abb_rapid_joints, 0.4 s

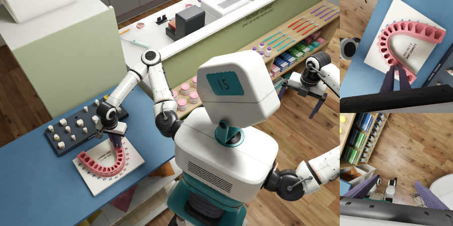R joints 131 35 -103 97 -56 98 -120, 412 -155 293, 0 0 -100, 0 -100 0, 128. L joints 106 42 82 137 84 79 19, -35 490 81, 0 0 -100, -31 95 0, 14. Torso joints 385. Base. Camera -471 -140 1235, 50 35 -79, 54 -84 -4
T_ROB_R: MoveAbsJ [131.3,35.2,-103.0,97.2,-55.6,97.6,-119.6], vmax, fine, tool0;
T_ROB_R: g_MoveTo 128.0;
T_ROB_L: MoveAbsJ [106.2,41.6,82.1,136.5,83.8,79.1,19.5], vmax, fine, tool0;
T_ROB_L: g_MoveTo 13.9;
Set_torso [385.5];
Set_base [0.0,0.0,0.0];

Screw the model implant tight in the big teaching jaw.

T_ROB_R: MoveAbsJ [131.3,35.2,-103.0,97.3,-55.6,97.5,-119.5], vmax, fine, tool0;
T_ROB_L: MoveAbsJ [108.6,41.5,81.4,136.6,83.3,77.1,-29.9], vmax, fine, tool0;
T_ROB_L: g_MoveTo 0.0;
Set_base [-0.1,0.0,0.0];
